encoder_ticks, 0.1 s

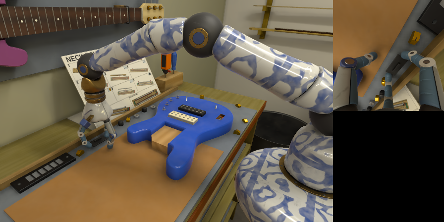R joints -15 60 1 55 0 66 17, 649 162 30, -3 0 -100, 100 -4 -3, 64, tips 0 -37 147, 35 21 148, -36 21 148. Torso joints 591. Base. Camera 139 558 459, 49 -75 -45, -83 -56 3
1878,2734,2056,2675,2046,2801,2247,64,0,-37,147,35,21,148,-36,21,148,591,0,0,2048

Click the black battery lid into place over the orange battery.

1875,2723,2056,2699,2047,2791,2251,49,0,-37,146,29,19,147,-28,19,147,591,0,0,2048
